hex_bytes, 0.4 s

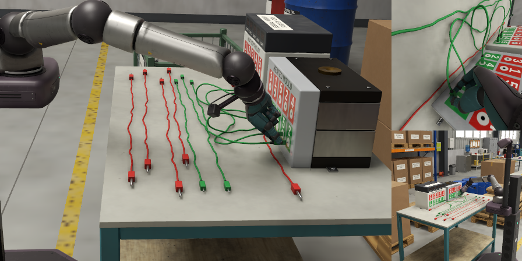R 225 518 1324, 69 71 -16, -14 34 93, 0, tips 15 36 124, 16 57 125, 7 45 63, -10 43 56, -22 42 51. Base. Camera 574, 2 36 93, 100 -5 0

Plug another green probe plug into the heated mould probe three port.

7897D5856800800800FFF8258D577F83272F7678008008008027FC810800800800800800800
